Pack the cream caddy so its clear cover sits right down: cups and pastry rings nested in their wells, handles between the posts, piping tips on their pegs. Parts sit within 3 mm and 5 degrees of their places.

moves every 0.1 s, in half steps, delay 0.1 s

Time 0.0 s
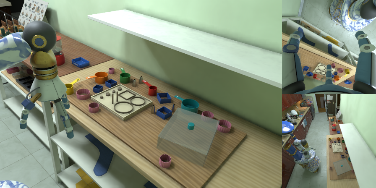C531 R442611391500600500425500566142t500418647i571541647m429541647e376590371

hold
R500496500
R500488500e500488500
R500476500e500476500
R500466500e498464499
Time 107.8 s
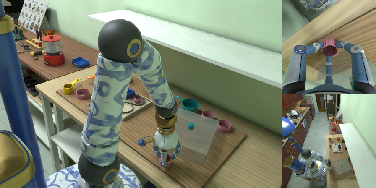C531 R534667416511599504521494598039t500473646i524514646m475514646e489543376

R484430534488490512500
R475426553486484515500
R469430566487480513500
R467444576493478512500
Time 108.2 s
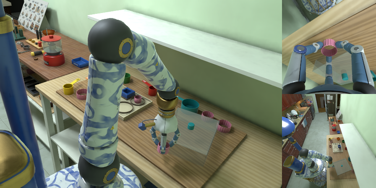C531 R530654423503600496513503599039t500473646i524514646m475514646e487543375

R467460585498478508500
R465474596501476506500
R467484604502476504500
R469492608505476503500
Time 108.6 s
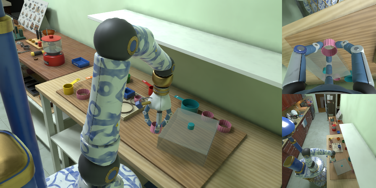C531 R523646442499600494496506600039t500473646i524514646m475514646e491545383

R471498609507476500500
R472502607507478500500
R474506608508478498500
R475510609510478499500
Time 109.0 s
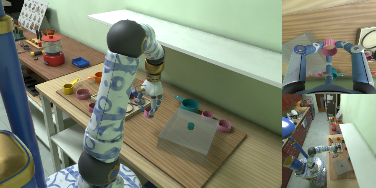C531 R517645464500600497480503598039t500473646i524514646m475514646e496550397

R474512608510478499500
R475514606509478496500
R476518607509478496500
R478520609509480496500
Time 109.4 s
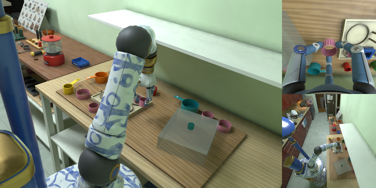C531 R512648486501600502465498594039t500473646i524514646m475514646e499558412

R479522607509480496500
R478524601510480495500
R480526591510482495500
R485526575508486495500
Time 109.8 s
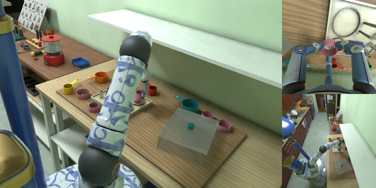C531 R507652508503600508452495587039t500473646i524514646m475514646e499570426

R490524550507490497500
R496522526
R499516509503498499500
R501508503
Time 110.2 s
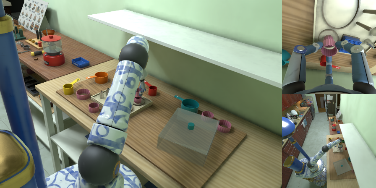C531 R505657517504599511447493584039t500473646i524514646m475514646e499576431

hold
hold
hold
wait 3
R502500501
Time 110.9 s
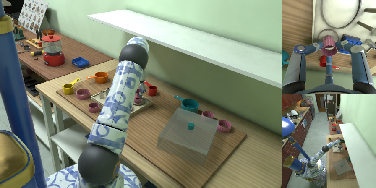C531 R505658517505599511446493584039t500473646i524514646m475514646e499576431

R504502500
R506502501497500501500
R504502500
R502504501
